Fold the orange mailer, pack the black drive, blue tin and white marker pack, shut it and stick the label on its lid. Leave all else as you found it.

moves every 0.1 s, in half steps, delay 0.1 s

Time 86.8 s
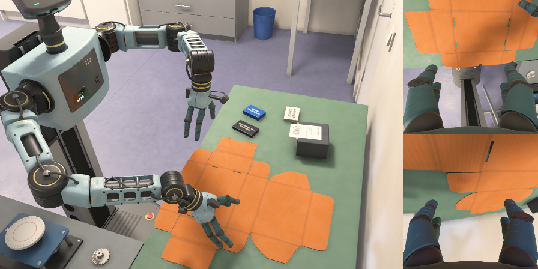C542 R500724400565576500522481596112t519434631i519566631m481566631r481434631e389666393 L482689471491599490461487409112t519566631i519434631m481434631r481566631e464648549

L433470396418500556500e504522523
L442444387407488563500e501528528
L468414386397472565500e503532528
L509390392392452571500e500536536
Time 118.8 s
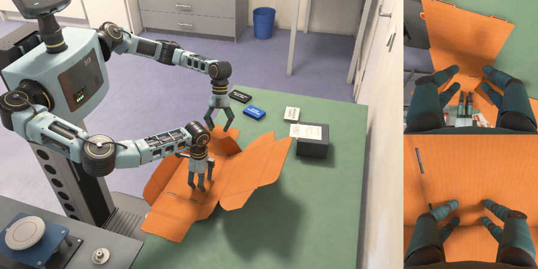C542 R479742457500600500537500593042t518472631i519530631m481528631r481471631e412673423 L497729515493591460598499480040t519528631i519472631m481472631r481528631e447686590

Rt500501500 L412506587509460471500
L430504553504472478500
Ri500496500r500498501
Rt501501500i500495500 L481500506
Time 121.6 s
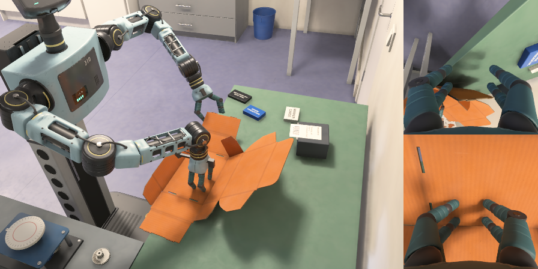C542 R479742457500600500538500593040t519473631i519529631m481529631r481471631e412673423 L492734540540581458588478542064t519540631i519460631m481457631r481540631e428659620

L485436434476488560500m500505500
Rm500499500 L482434422482482556500m500505500
Rm500499500 L479438411491476551500m500505500
Ri500502500 L482446404497472546500
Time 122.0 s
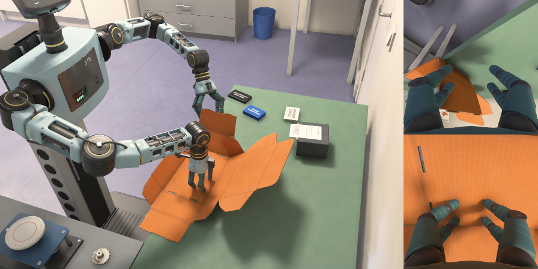C542 R479742457500600500538500593040t519473631i519529631m481528631r481471631e412673423 L489723530515584447586516549064t519540631i519460631m481461631r481540631e431665617

Rt500498500 L487456398504468537500m500501500
L495466397507466529500m500499500
Ri500501500 L500476405512466519500
Rr500500501 L500482422515472510500m500497500
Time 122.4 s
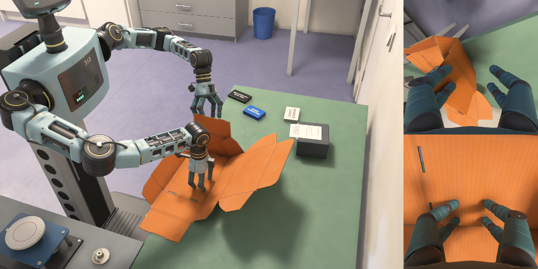C542 R479742457500600500538500593040t519473631i519529631m481528631r481471631e412673423 L487717515506587450571531563064t519540631i519460631m481464631r481540631e439677606

Rt500498501m500499500 L500484448520480502500m500496500
Ri500501501 L499482470528488497500m500495500
Rt500497501i500500501 L500468482547492493500
R492512497m500498500 L500446482561496490500m500495500
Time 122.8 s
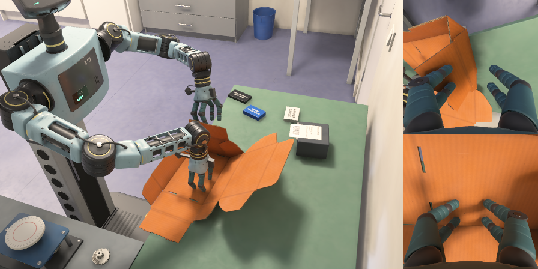C542 R479742457500600500538500593040t519473631i519529631m481528631r481471631e412673423 L488714507509592462563524574064t519540631i519460631m481463631r481540631e447681595

R492498497 L504416478563504493500m500495500e578442388
R488476495502494498500r500501500 L503406468554512500500e576412391
R477442490503474490500i500499500m500501500 L496424441540522506500e563404398
R462412482506454483500t500501500m500501500e461462411 L485456416525528513500e545412398
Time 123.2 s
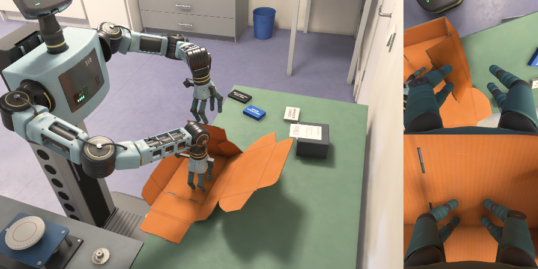C542 R479741456500600501536499593043t519470632i519530632m481527631r481472632e412672422 L489703504511599492565499576064t519540631i519460631m481459631r481540631e458674579

R439406471509438477500 L473494395513532513500m500500501e529440396
R411420462511428475500 L470530388507530513500m500502500e515470395
R376444457514422477500 L471576396503528510500e500510407
R342464455516416480500 L475614415501524508500e490536425
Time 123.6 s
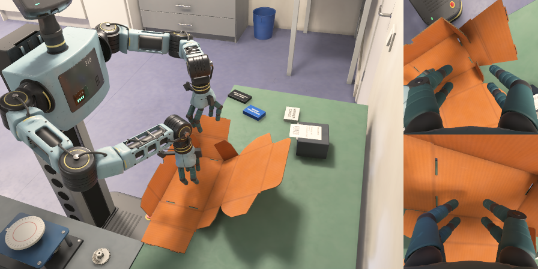C542 R470728452512599507504493600041t519471632i519529631m481528631r481472631e403667406 L485702488503600500577498564063t519540631i519461631m481459631r481540631e464663563

R314478454516412482500 L480636444500518504500
R308484453516410484500 L487642466500512502500
R328490456516410484500 L494642485498508500500
R366500456514414481500 L497634494
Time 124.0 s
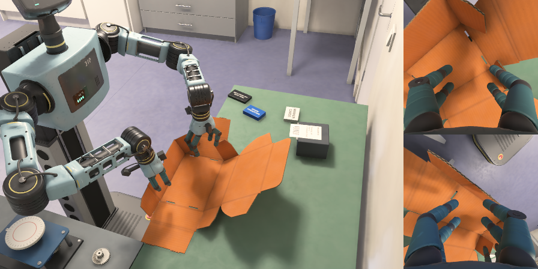C542 R442724445517596522457487589041t519471632i519529631m481528631r481472631e377664387 L483722479500600501582499557063t519540631i519461631m481460631r481540631e462669553

R412526456514420477500 L498616498
R452550461515432473500 L500594502498502500500
R478568465513446475500 L500570502
R495570471508462479500t500501499 L500552504
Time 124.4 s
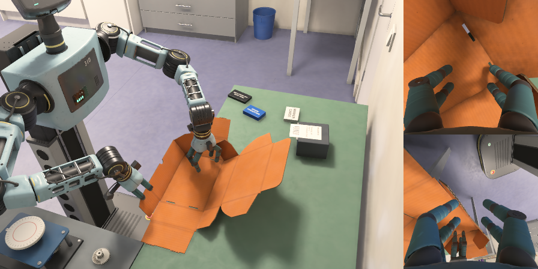C542 R429728438516592537423489562041t519471632i519529631m481528631r481472631e355661382 L482740478500600501583500555063t519540631i519461631m481460631r481540631e459676550

R510564477505476487500
R520552482 L498522504
R521534488
Li500499501
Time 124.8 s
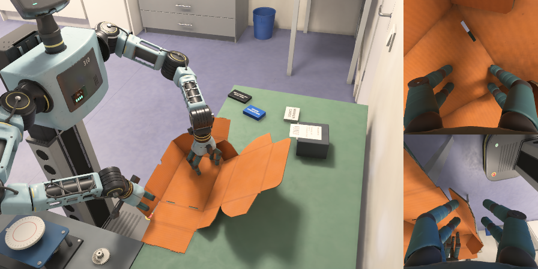C542 R430737434518589542414493551040t519472631i519529631m481528631r481472631e354664383 L482743478500600500583500555064t519541631i519461631m481460631r481541631e458678549

Lm500500501
Li500498501
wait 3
Lt500499500
R504500500t500499501 Li500497501
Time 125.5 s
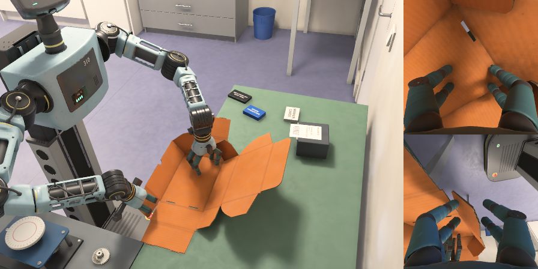C542 R431739434518589542414493551040t519472631i519529631m481528631r481472631e355665383 L482743478500600500583500555064t519540631i519461631m481460631r481540631e458678549

R506500501
Lm500500501
Lr500499501
R502502500
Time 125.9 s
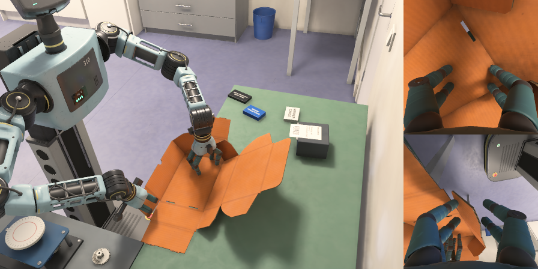C542 R432739434518589542414493551041t519471632i519529631m481528631r481472631e355665383 L482743478500600500583500555064t519540631i519461631m481460631r481540631e458678549

Rt500501500 Lt500499501i500497501
Lm500500501
hold
R497502476500496500500
R492504443500490500500t500501499
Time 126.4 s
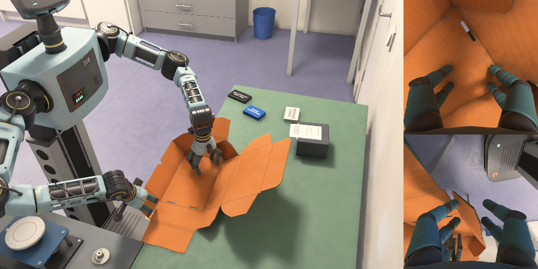C542 R432739434518589542414493551041t519472632i519529631m481528631r481472631e356665383 L483742478500600500583500555063t519540631i519461631m481460631r481540631e458678549

R500500426500486500500 Li500496501
R517494433500486500500
R547478451
R576462470e556502504
